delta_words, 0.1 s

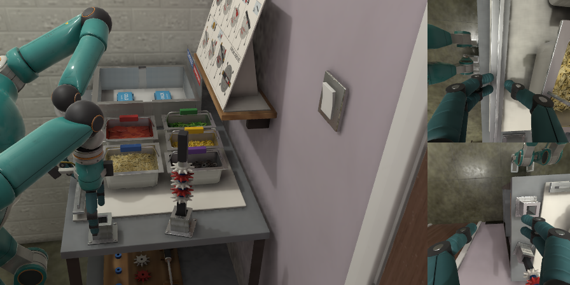R -225 641 751, 0 100 0, -19 0 98, 77, tips 0 -47 146, 12 46 147, -12 46 147. L -343 746 1060, 7 100 3, 98 -7 19, 18, tips 0 18 145, 12 -16 146, -12 -17 146. Base. Camera 1631, 3 51 86, 100 -5 0

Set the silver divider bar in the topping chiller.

R right 0 close 1t500499500m500500500 L right 0 close 6t500495500i500504500m500505500 B500500500
